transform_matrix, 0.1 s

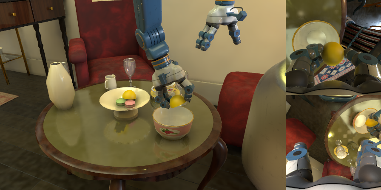R 485 -30 297, 0 0 -100, 0 100 0, 115, tips 0 -72 116, 15 70 117, -15 70 117. L 438 152 141, -31 -29 -90, -65 -63 43, 44, tips 0 34 116, 16 -29 117, -16 -36 117. Camera -144 478 488, 84 -30 -45, -35 -94 -3
right matrix: -1.000 -0.001 0.000 0.485 -0.001 1.000 0.002 -0.030 0.000 0.002 -1.000 0.297; gripper: 0.115; thumb: 0.000 -0.072 0.116; index: 0.015 0.070 0.117; middle: -0.015 0.070 0.117
left matrix: 0.692 -0.651 -0.311 0.438 -0.722 -0.627 -0.294 0.152 -0.003 0.428 -0.904 0.141; gripper: 0.044; thumb: 0.000 0.034 0.116; index: 0.016 -0.029 0.117; middle: -0.016 -0.036 0.117

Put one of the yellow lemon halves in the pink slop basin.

right matrix: -1.000 -0.001 0.000 0.485 -0.001 1.000 0.001 -0.030 0.000 0.001 -1.000 0.297
left matrix: 0.692 -0.652 -0.310 0.437 -0.722 -0.627 -0.294 0.152 -0.003 0.428 -0.904 0.130; gripper: 0.029; thumb: 0.000 0.027 0.114; index: 0.013 -0.025 0.116; middle: -0.012 -0.028 0.115
